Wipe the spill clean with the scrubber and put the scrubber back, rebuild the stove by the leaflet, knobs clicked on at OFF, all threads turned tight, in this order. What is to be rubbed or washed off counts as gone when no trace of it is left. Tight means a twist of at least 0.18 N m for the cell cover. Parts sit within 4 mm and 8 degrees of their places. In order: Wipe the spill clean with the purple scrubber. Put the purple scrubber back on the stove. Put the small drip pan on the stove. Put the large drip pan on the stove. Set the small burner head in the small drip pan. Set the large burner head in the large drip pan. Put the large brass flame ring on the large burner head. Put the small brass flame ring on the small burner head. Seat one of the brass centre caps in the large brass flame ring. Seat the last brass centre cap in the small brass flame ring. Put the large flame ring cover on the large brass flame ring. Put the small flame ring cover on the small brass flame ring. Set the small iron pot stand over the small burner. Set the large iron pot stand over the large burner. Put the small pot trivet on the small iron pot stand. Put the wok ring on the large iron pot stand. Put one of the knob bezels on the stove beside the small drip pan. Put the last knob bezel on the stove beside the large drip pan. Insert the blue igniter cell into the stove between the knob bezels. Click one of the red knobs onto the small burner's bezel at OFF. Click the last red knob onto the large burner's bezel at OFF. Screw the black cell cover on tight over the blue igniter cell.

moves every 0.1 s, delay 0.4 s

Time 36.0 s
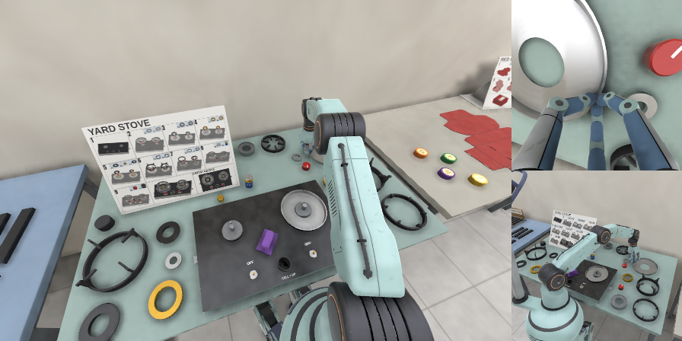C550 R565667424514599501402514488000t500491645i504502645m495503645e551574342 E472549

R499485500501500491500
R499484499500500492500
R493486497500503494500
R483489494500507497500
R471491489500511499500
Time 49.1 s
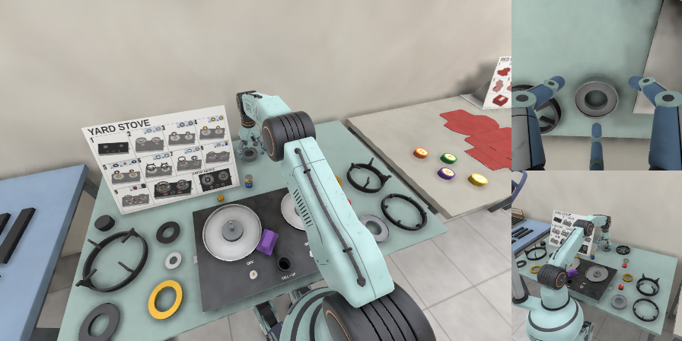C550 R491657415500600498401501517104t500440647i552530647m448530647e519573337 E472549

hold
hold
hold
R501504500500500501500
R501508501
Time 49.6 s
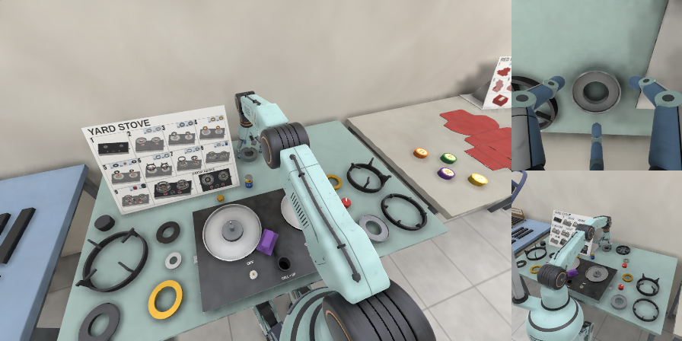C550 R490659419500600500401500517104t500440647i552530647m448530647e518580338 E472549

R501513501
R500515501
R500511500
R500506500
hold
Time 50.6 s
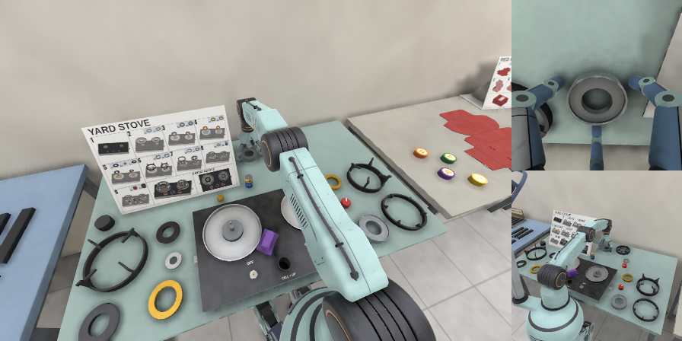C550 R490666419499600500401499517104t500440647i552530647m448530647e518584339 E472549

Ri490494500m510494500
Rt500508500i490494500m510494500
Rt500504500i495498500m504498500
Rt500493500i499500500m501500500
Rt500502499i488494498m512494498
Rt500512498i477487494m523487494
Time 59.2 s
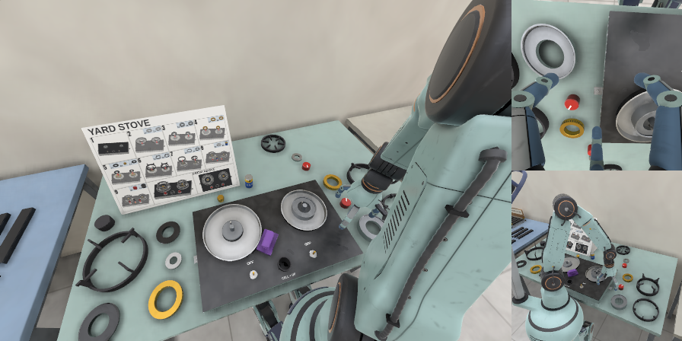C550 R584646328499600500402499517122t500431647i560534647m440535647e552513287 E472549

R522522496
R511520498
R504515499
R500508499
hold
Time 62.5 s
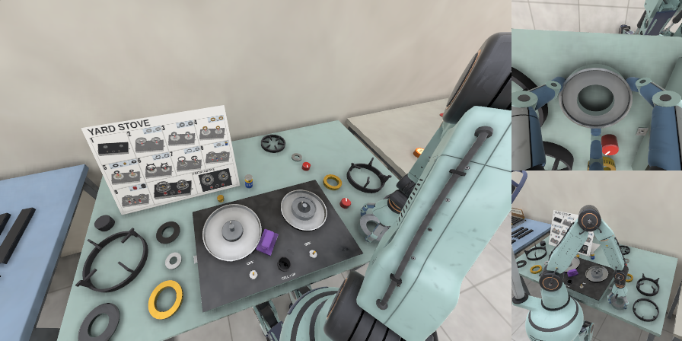C550 R608664323500600500402500517095t500442647i548527647m452526647e574524301 E472549

R458474498
R453483498
R449491498
R448495497
R447498497
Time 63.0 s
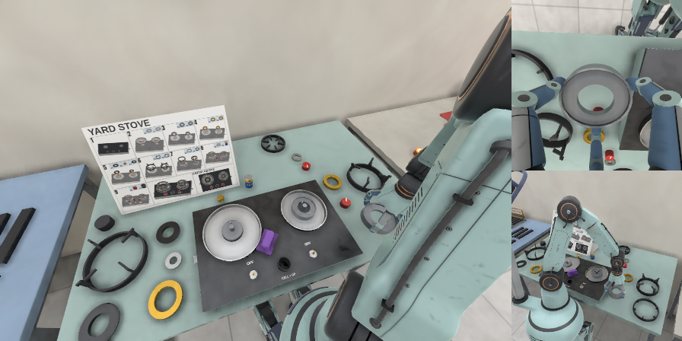C550 R600642323500600500402500517095t500442647i548526647m453526647e558513286 E472549

R448500498
R448500498
R447500497i473484495m525485496
R447500497
R447500498
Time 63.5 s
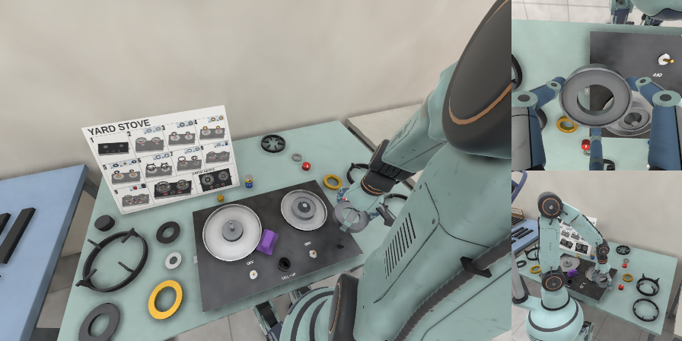C550 R573637321501600500402501517095t500442647i548526647m453526647e544508272 E472549

R447499498
R448499498
R447500498
R447500498
R447500498
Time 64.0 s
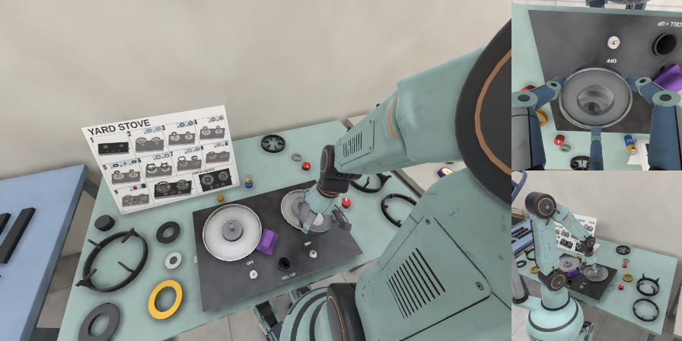C550 R544637319501600500402501517095t500442647i548526647m453526647e541507264 E472549

R446500498i474483495
R446500498
R446500498
R448502498
R452506498
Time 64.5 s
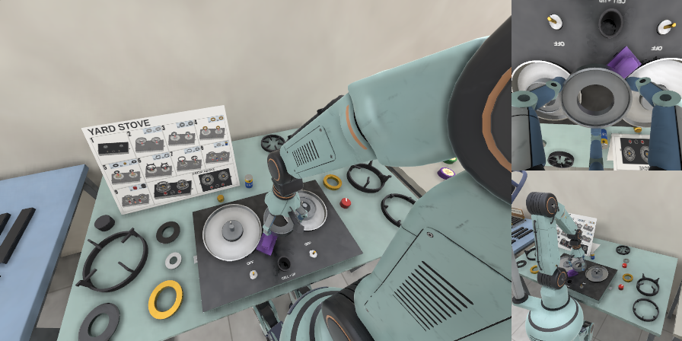C550 R515637317501600500402501517095t500442647i548526647m453526647e540508267 E472549

R461513498
R471518499
R484517499
R494513500
R499507500
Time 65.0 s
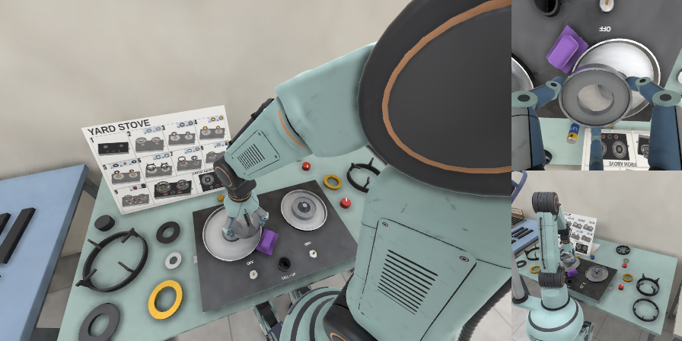C550 R488638316501600500402501517095t500442647i549526647m453526647e531511276 E472549

hold
hold
Ri474483495m524484496
hold
hold
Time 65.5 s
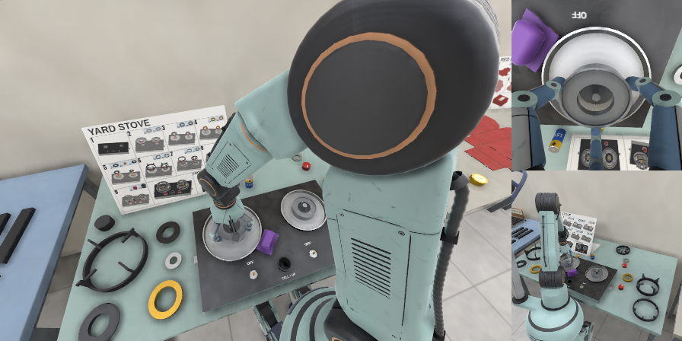C550 R480646315500600500402500517095t500442647i549526647m453526647e523515282 E472549

R500500500
R499501502
R499503502
R499504501
R500505500
R500505500
R500505500
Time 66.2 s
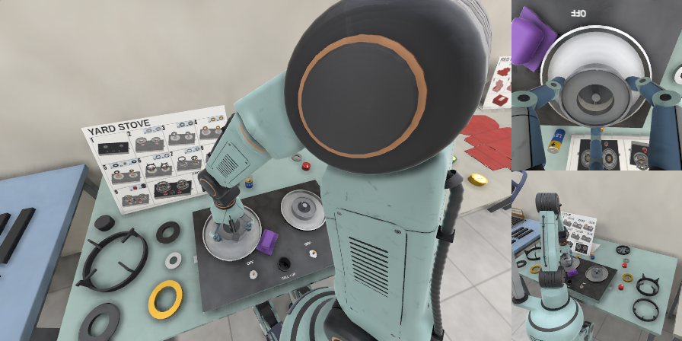C550 R479647316500600500401500517095t500442647i549526647m453525647e522515283 E472549

R500505500
R500504500i474482495
R500504500
R500505500
R500505500
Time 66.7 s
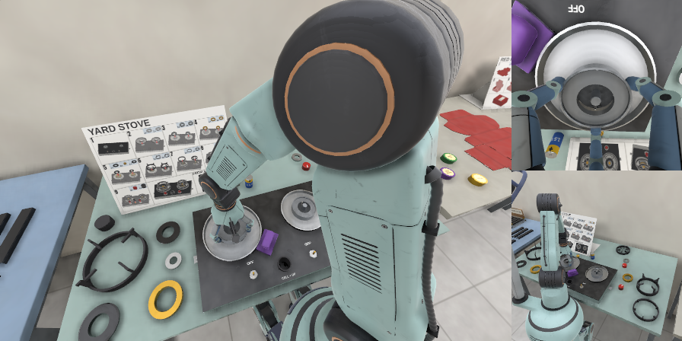C550 R479650316500600500402500517095t500442647i549526647m453525647e520517285 E472549

R500505500
R500504500
R500502500
R500499500
hold
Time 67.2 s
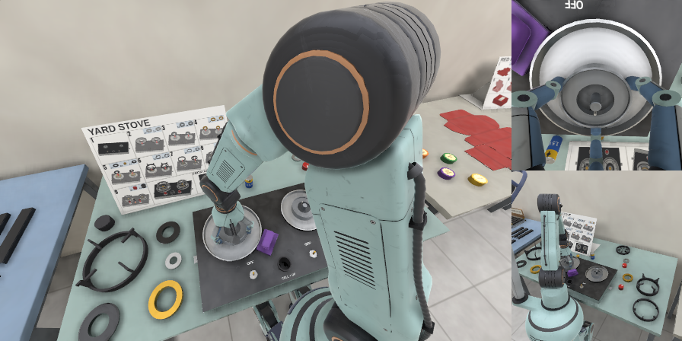C550 R479653316500600500402500517095t500441647i549525647m453525647e519518286 E472549

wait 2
Ri474482495m523483496
hold
R500500500t500513500i483488498m515489498
Rt500503500i496497500m504498500
Rt500499500i501501500m499501500
Rt500497500i503502500m497502500
Rt500495500i506504500m493505500
Rt500493500i507506500m491507500
Rt500497500i505505500m494505500
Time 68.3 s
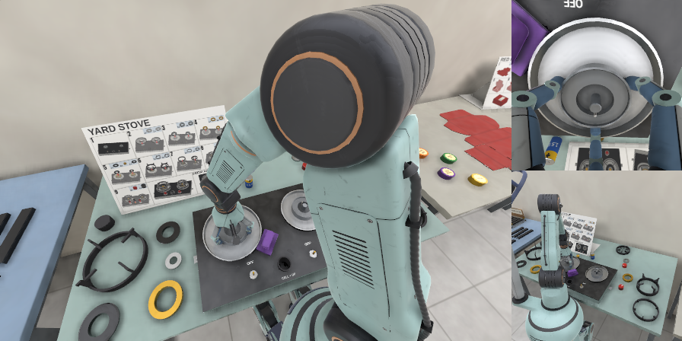C550 R479653316500600500402500517098t500439647i550526647m452525647e518518287 E472549

Ri502503500m498503500
Rt500502500i500501500
hold
R500497500
R500486500
R497476496
R487474485
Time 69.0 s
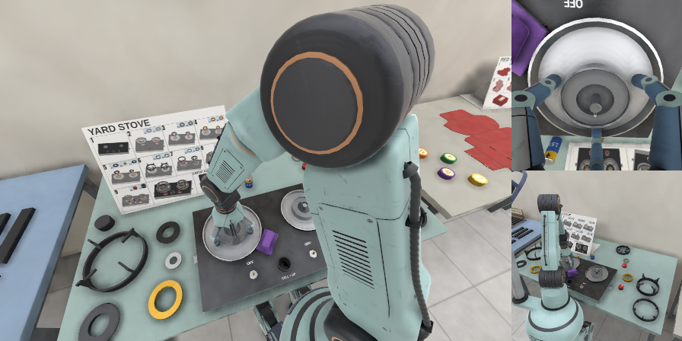C550 R479653316500600500402500517114t500435647i556532647m444532647e518518287 E472549

R476480475
R469493468
R466503464
R465508463
R465509463
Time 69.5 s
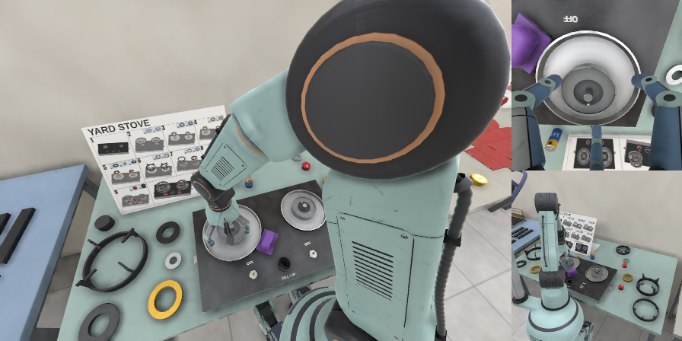C550 R475644312499600500402499517114t500435647i556532647m444532647e522515281 E472549

R465509463
R465510463
R465510463
R465511464
R467513466
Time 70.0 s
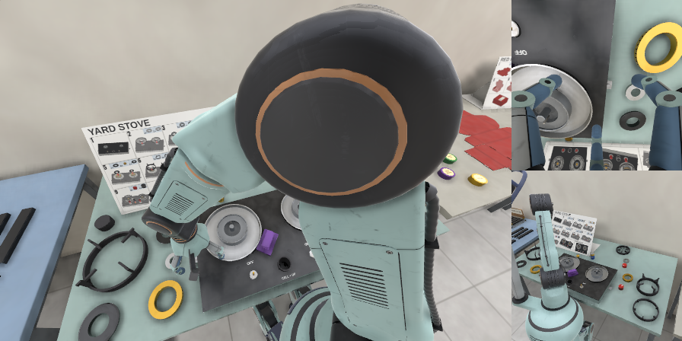C550 R457646292500600500402500517114t500435647i556532647m444532647e513517277 E472549

R472517470
R479521478
R487522486
R494519494
R498513498
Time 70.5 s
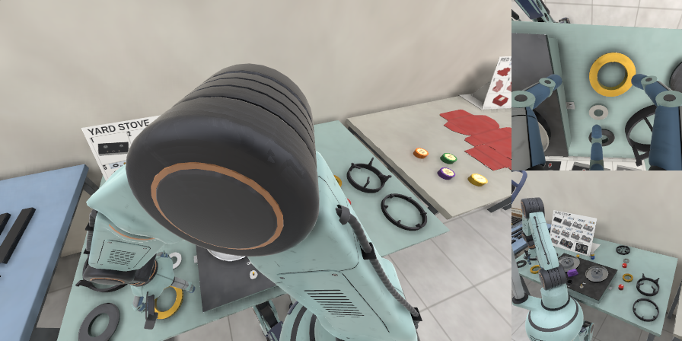C550 R438652272500600500402500517114t500435647i556532647m444532647e498523272 E472549

R500506500
hold
hold
hold
hold
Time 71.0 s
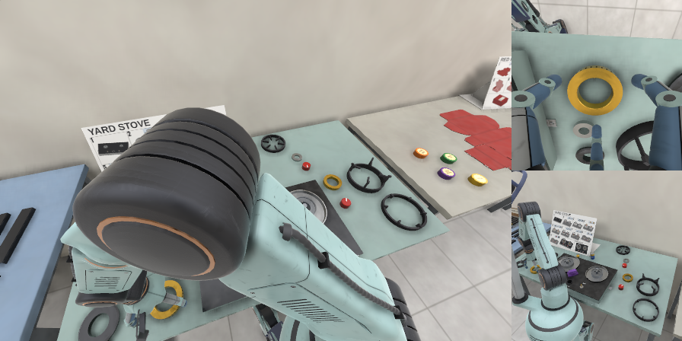C550 R434661266500600500402500517114t500435647i556532647m444532647e488530270 E472549

R501503501
R502506501
R501509501
R500510501
R500508500
R500504500
R500502500
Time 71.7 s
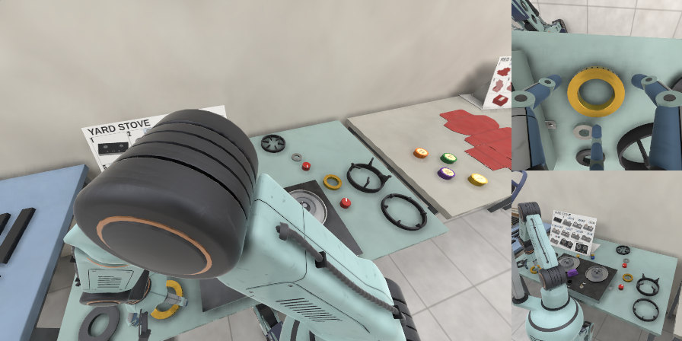C550 R434663266500600500401500517114t500435647i556532647m444532647e487531270 E472549

hold
hold
hold
Rt500512500i490495500m509495500
hold
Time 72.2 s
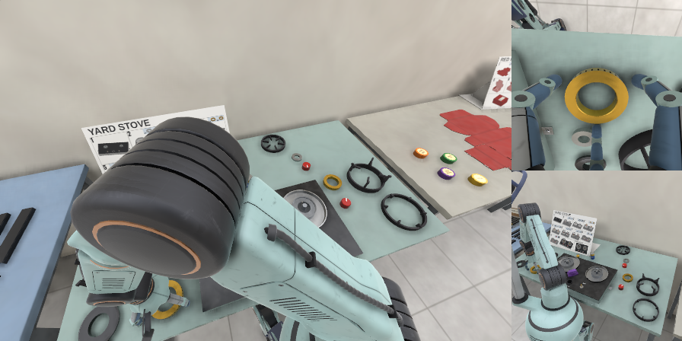C550 R434666267500600500402500517114t500435647i556532647m444532647e485533270 E472549

Ri490495500m509495500
Rt500505500i490494500m509495500
Rt500493500i499499500m501500500
Rt500500501i492495499m508495499
Rt500508500i483490498m516491498
Rt500515499i478488496m521488496
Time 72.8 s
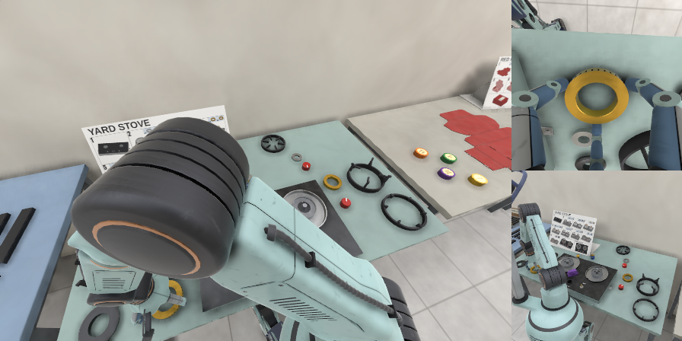C550 R434666267500600500402500517093t500446647i547527647m453527647e485533270 E472549

Rm520489497
hold
R501493501
R502482501
R506471506
R514464514
R523465523
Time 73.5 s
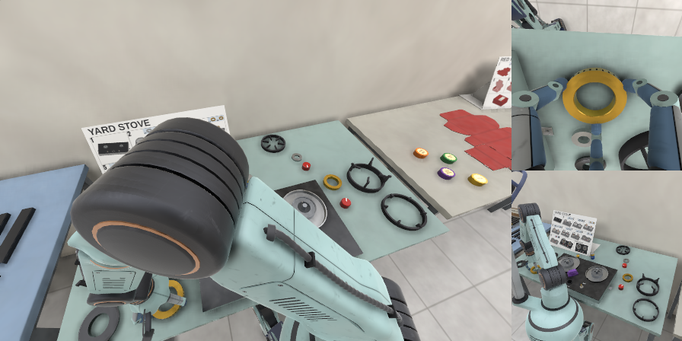C550 R434666267500600500402500517088t500445647i544524647m455525647e485533270 E472549

R528471529
R531477534
R534482535
R535486536
R535487536
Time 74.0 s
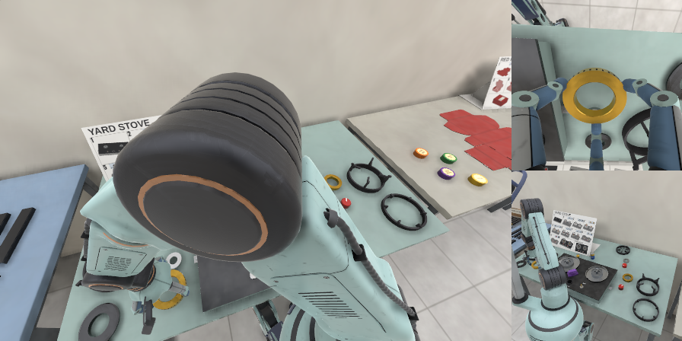C550 R440652273499600500402499517088t500445647i544524647m455525647e498523272 E472549

R535488536
R535488537
R534490536
R533493535
R528500530
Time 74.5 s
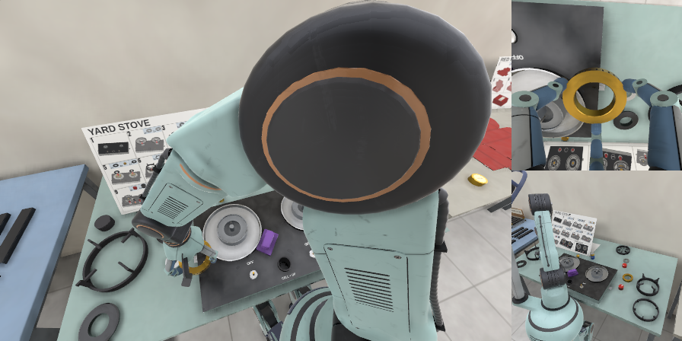C550 R458642292499600499401499517088t500445647i544524647m455525647e516515276 E472549

R522508523
R514513516
R506513507
R502509502
R500504500
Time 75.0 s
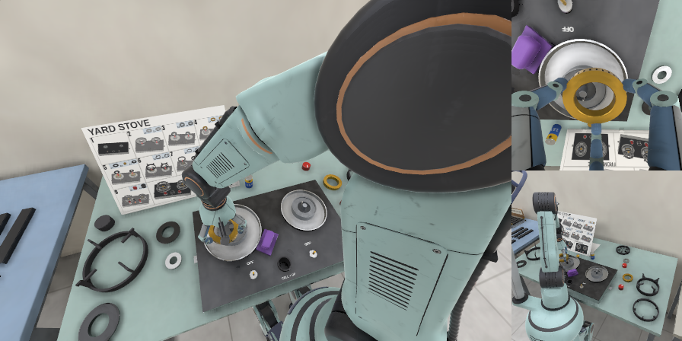C550 R476638311499600499401499517088t500445647i544524647m455525647e526513278 E472549

hold
hold
hold
hold
R499500500
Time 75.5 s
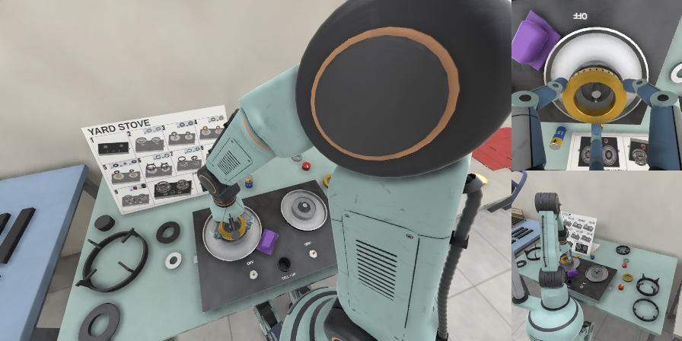C550 R480644315500600500401500517088t500445647i544524647m455525647e524514281 E472549

R498501500
R498503500m520491497
R499504500
R500505500
R501505500
R501505500
R500504500
